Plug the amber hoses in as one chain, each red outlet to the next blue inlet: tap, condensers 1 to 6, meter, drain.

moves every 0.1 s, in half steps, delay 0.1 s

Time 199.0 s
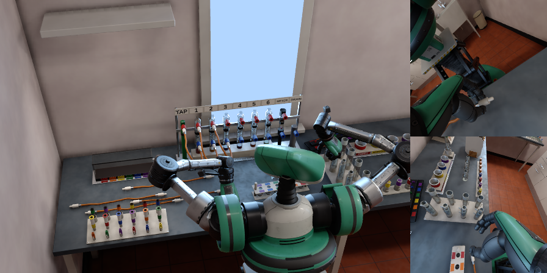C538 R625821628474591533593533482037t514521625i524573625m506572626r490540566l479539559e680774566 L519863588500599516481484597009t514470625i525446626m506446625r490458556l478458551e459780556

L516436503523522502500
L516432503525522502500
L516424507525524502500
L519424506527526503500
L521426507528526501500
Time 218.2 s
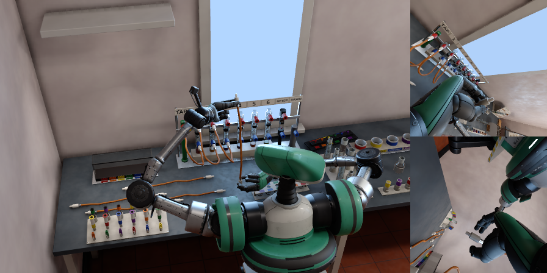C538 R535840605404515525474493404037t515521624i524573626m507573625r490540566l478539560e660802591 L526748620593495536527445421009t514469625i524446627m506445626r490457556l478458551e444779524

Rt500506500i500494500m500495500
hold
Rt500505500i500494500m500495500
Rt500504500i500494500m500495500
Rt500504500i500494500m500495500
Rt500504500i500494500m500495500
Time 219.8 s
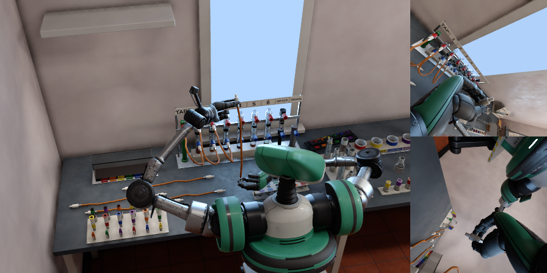C538 R535840605404515525474493404010t514532624i523557626m507558625r491540562l479539556e660802591 L526748620593495536527445421009t514469625i524446626m506445626r490457556l478458551e444779524

R506500496507496499500i498487495m499491496r500500497l500500498 L498502490496496500500
R510502493512492499500 L497502481493492501500
R514506489519486495500r500501497l500501498 L495506472488486501500
R518508484527484494500 L494508464486484502500
R520508485529482493500 L493510462483484503500
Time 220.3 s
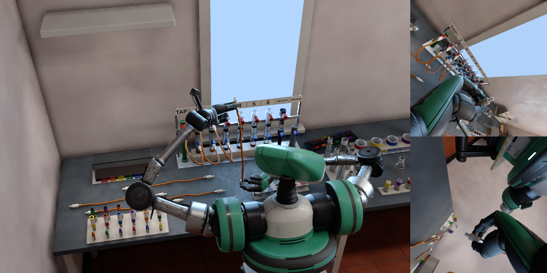C538 R538841602403514519482508402010t515532624i524557626m507558625r491540558l479540553e661799591 L525750615590499544535439428009t514469625i524446626m506445626r490457556l478458551e443779521

R519508487529480493500r499501499l500501499 L493510462482484505500
R518504488530480491500 L494512464482484505500
R516504489530480491500 L495512467482484505500
R515502491531480490500r500501499l500501499e490462502 L494514469482484507500
R514500493529480489500e488454501 L494516473482486507500
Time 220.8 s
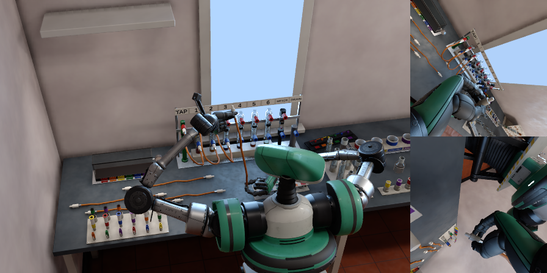C538 R542843599402518506501535406010t515532624i524557626m507558625r490541557l478542552e661792591 L523754606582511556547431445009t514469625i524446626m506445626r490457556l478458551e443778518

R512496497529482489500e489456500 L495518476480486506500
R512494499529482489500e490460498 L496518479480486506500
R511494500530482487500e487462499 L497520481481488509500t506475492i497513495m499512494e506486511
R510492502530482487500 L496520485481488509500e506488516
R509494504529482484500 L494522489481488509500
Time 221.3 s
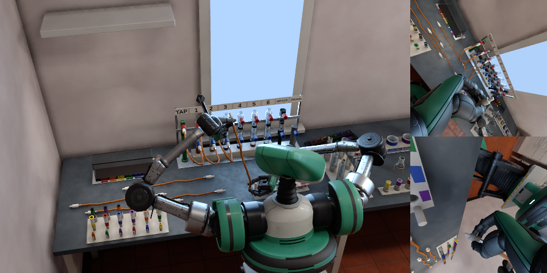C538 R546842598404529496521557420010t515532624i524557626m507558625r490542556l478542551e658781591 L521760601574527562558427464009t515469625i525446626m506445626r490457556l478458551e445774520

R507490510531482485500 L495520491481490509500
R504488511531482485500 L497524492480490511500
R503488512531484485500 L497524497480490511500
R502486514531484485500 L497524501479492513500t502474490i496515494
R502486516531484485500 L498526504479492513500
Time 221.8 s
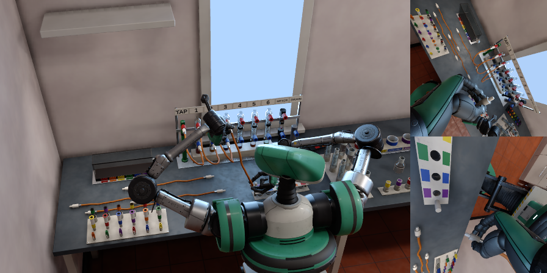C538 R547840600410544492540572443010t515532624i524557626m507558625r490542556l478542551e652770589 L520767600565545562567428482009t515470625i526446626m506446626r490457556l478458551e448770524

R500484520531486485500 L499530506479492513500
R498482523531486485500 L500530511479494513500
R497480527531486485500 L501532513478496514500
R493480530531486485500e463456486 L501534518478496516500
R493480532531484483500 L502536521478496516500e525478533
